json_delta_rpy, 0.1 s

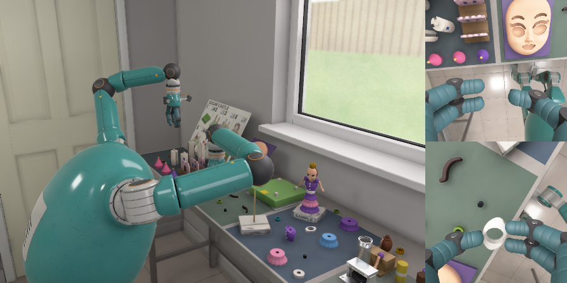R 402 30 77, 0 0 -100, -79 -61 0, 23, tips 0 -23 130, 12 18 130, -12 17 131. L 346 370 261, 0 0 -100, 0 -100 0, 26, tips 0 22 129, 12 -21 130, -12 -21 130. Base. Camera -77 -1133 675, 35 89 -30, 93 -37 -1

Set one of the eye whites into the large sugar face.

{"right": {"grip": 0.07}, "left": {"grip": 0.20}, "base": {"forward": 3.7, "left": 15.5, "turn_left": 0.8}}
